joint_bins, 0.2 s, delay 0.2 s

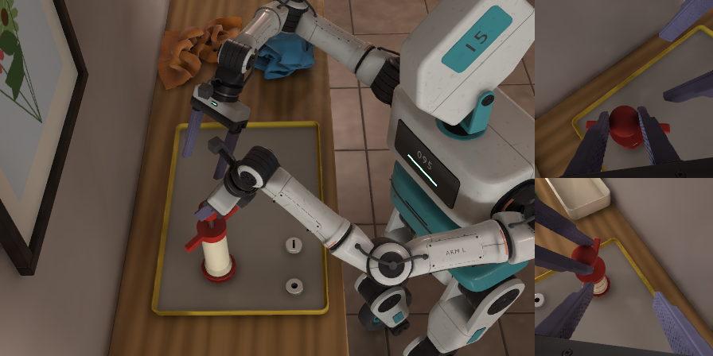R joints 121 64 -98 105 -83 78 22, 528 -288 291, 47 17 -87, 35 -94 1, 89. L joints 85 -14 -50 55 -120 86 0, 564 -193 261, 27 -47 -84, -87 -50 0, 42. Torso joints 376. Base. Camera 825 652 1410, -28 -57 -77, -88 48 -4

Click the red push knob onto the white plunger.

127 127 128 127 128 128 127 176 129 128 128 126 129 128 127 64 128 128 128 128
